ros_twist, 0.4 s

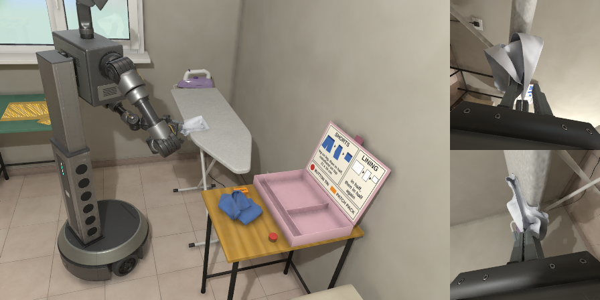R 456 -203 102, 91 37 -18, -16 -7 -98, 1. L 486 -181 99, 75 -66 -4, 3 -3 100, 31. Base. Camera -648 -1543 1049, 64 56 -53, 70 -71 9

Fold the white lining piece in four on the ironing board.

right_twist: {linear: {x: 0.000, y: 0.000, z: 0.000}, angular: {x: -0.01, y: -0.02, z: 0.00}}
right_gripper: {position: 0.000}
left_twist: {linear: {x: 0.004, y: -0.002, z: -0.005}, angular: {x: 0.00, y: 0.00, z: 0.00}}
left_gripper: {position: 0.015}
cmd_vel: {linear: {x: 0.000, y: 0.000}, angular: {z: 0.000}}
